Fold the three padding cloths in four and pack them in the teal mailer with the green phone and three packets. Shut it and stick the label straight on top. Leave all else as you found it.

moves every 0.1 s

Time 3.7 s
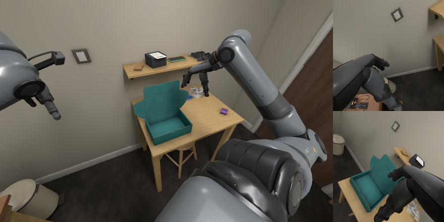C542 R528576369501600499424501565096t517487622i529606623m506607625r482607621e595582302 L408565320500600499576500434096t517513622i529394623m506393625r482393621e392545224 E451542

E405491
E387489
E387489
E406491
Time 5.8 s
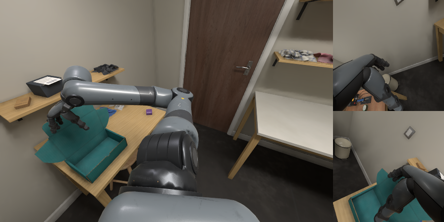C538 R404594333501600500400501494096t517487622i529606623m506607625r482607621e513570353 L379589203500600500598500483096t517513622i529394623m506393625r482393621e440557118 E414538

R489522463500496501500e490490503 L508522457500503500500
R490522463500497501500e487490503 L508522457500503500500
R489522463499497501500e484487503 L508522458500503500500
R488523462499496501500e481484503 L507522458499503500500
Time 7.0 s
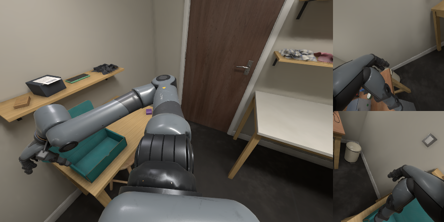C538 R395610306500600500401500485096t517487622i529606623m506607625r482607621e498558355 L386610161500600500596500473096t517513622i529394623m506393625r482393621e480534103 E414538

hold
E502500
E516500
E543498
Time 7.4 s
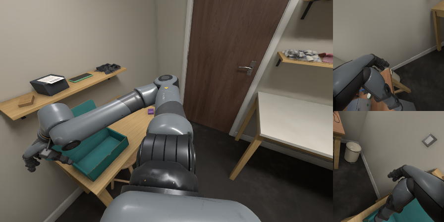C538 R398610309500600500401500489096t517487622i529606623m506607625r482607621e502559355 L384610165500600500595500470096t517513622i529394623m506393625r482393621e475534104 E416538

E577496
E608495
E630494
E641493
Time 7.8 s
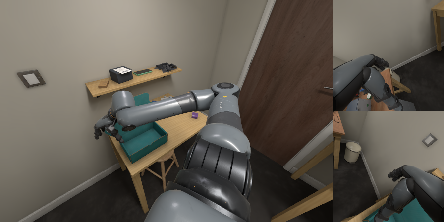C537 R446611346500600500406500534096t517487622i529606623m506607625r482607621e560559341 L369611223500600500572500431096t517513622i529394623m506393625r482393621e424535128 E443537

E638493
E621494
E593495
E557497
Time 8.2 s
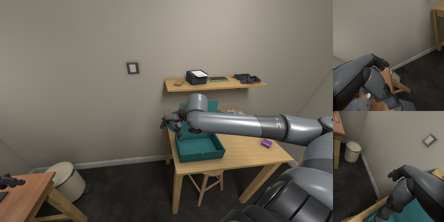C535 R510611358500600500434500575096t517487622i529606623m506607625r482607621e607560298 L384611287500600500530500404096t517513622i529394623m506393625r482393621e385535177 E471535

hold
hold
hold
hold
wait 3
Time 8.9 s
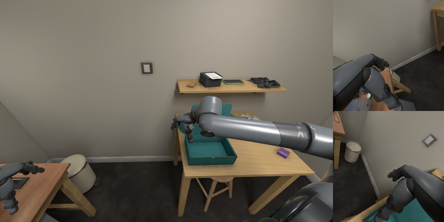C535 R519611357500600500439500579096t517487622i529606623m506607625r482607621e612560291 L388611294500600500524500403096t517513622i529394623m506393625r482393621e383536184 E475535

B500500497
B500500492
B500500486
B500500479
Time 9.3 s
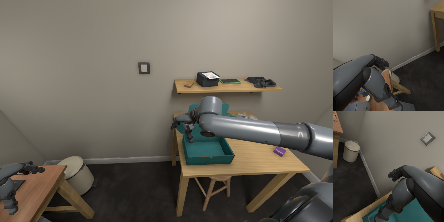C535 R519611357500600500439500579096t517487622i529606623m506607625r482607621e611560292 L388611294500600500524500403096t517513622i529394623m506393625r482393621e383536184 E475535

R501500500 L501499501 B500500473
B500500468
R501500500 L501500501500501500500 B500500463
B500500458
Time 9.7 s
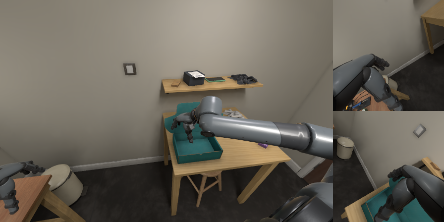C535 R519611357500600500439500579096t517487622i529606623m506607625r482607621e610560293 L388611295500600500523500403096t517513622i529394623m506393625r482393621e383536183 E475535

R501500500500501500500 B500500453
B500500448
B500500444
B500500439
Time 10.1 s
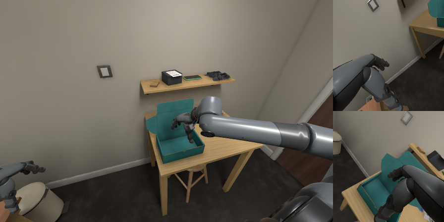C535 R519611357500600500440500580096t517487622i529606623m506607625r482607621e610560293 L388611295500600500523500403096t517513622i529394623m506393625r482393621e383536182 E475535

B500500435
B500500431
B500500428
R501499499 B500500424
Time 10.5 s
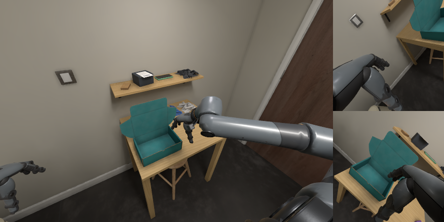C535 R519611357500600500440500580096t517487622i529606623m506607625r482607621e610560294 L388611295500600500523500403096t517513622i529394623m506393625r482393621e383536181 E475535

L501499501 B500500421
B500500419
B500500418
B500500416
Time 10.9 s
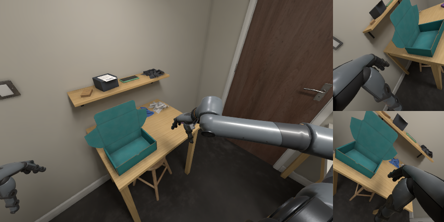C535 R519611356500600500440500580096t517487622i529606623m506607625r482607621e609560294 L388611295500600500523500403096t517513622i529394623m506393625r482393621e383536181 E475535

B500500414
B500500413
B500500413
B500500414
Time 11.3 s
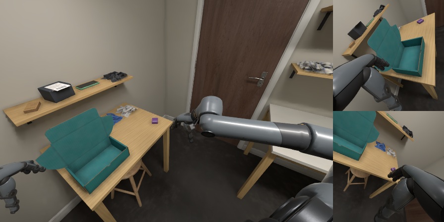C535 R519611356500600500440500580096t517487622i529606623m506607625r482607621e609560294 L388611295500600500523500403096t517513622i529394623m506393625r482393621e383536181 E475535

R500500500 B500500414
B500500415
B500500417
B500500419
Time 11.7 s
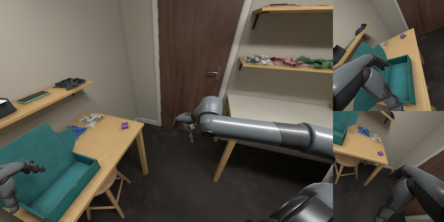C535 R519611357500600500440500580096t517487622i529606623m506607625r482607621e612560290 L388611295500600500523500403096t517513622i529394623m506393625r482393621e382536185 E475535

L500500499 B500500421
B500500423
B500500427
B500500430
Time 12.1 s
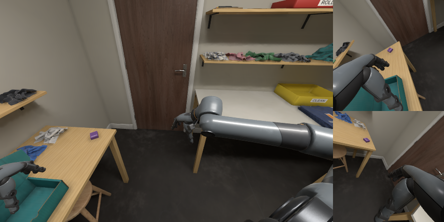C535 R519611357500600500440500580096t517487622i529606623m506607625r482607621e610560293 L388611295500600500523500403096t517513622i529394623m506393625r482393621e383536181 E475535

B500500434
B500500438
B500500442
B500500447
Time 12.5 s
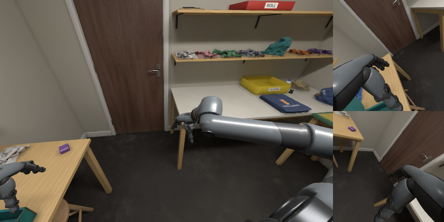C535 R519611357500600500440500580096t517487622i529606623m506607625r482607621e610560293 L388611295500600500523500403096t517513622i529394623m506393625r482393621e383536182 E475535

B500500452
R499500500 L499500499 B500500457
B500500462
B500500468
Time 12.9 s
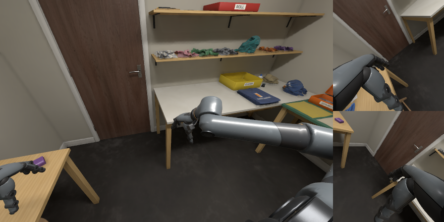C535 R519611357500600500440500580096t517487622i529606623m506607625r482607621e611560292 L388611295500600500523500403096t517513622i529394623m506393625r482393621e383536183 E475535

B500500473
B500500479
B500500485
R498500500 L499500499 B500500491
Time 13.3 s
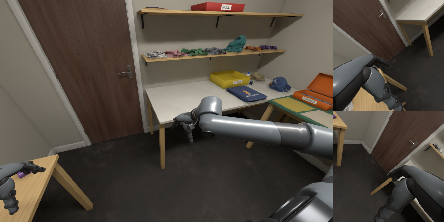C535 R519611357500600500440500580096t517487622i529606623m506607625r482607621e611560291 L388611295500600500523500403096t517513622i529394623m506393625r482393621e382536184 E475535

hold
hold
hold
E493499
E472496
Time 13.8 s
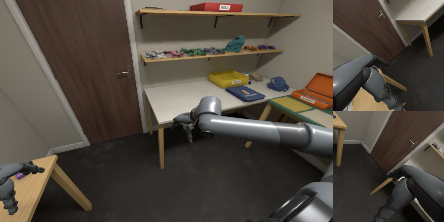C535 R518611357500600500439500579096t517487622i529606623m506607625r482607621e611560292 L387611294500600500523500403096t517513622i529394623m506393625r482393621e383536184 E475535

E440490
E407485
E379480
E363477
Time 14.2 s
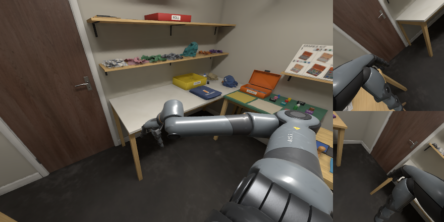C533 R483612357500600500420500561096t517487622i529606623m506607625r482607621e590561318 L373612261500600500548500412096t517513622i529394623m506393625r482393621e398537154 E459532

E359477
L500500501 E369479
E392482
E425488
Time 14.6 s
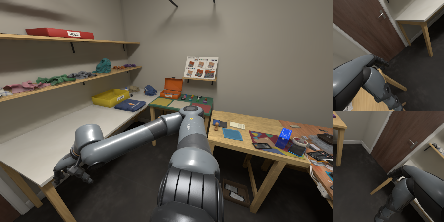C527 R408615319500600500400500500096t517487622i529606623m506607625r482607621e516563353 L378615178500600500591500459096t517513622i529394623m506393625r482393621e462540107 E422526

hold
hold
hold
hold
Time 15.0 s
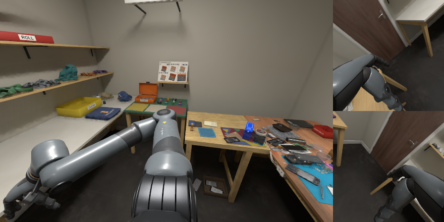C525 R395615305500600500401500486096t517487622i529606623m506607625r482607621e498564354 L385615161500600500596500472096t517513622i529394623m506393625r482393621e479540102 E414525

hold
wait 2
E505501
E522505
E549513
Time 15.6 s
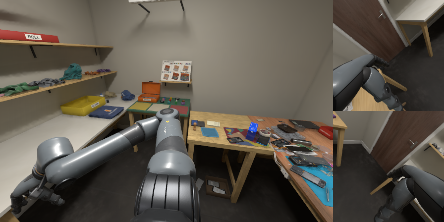C526 R399615310500600500400500491096t517487622i529606623m506607625r482607621e504564354 L383615166500600500595500468096t517513622i529394623m506393625r482393621e473540103 E417526

E581522
E610530
E634536
E650540
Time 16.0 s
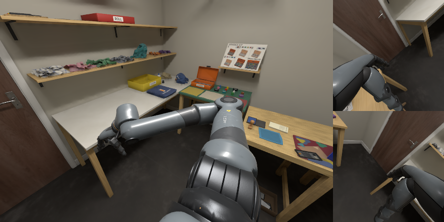C533 R450612348500600500407500538096t517487622i529606623m506607625r482607621e563561338 L368612228500600500569500428096t517513622i529394623m506393625r482393621e420537130 E444533

E658542
E657542
E646539
E627534
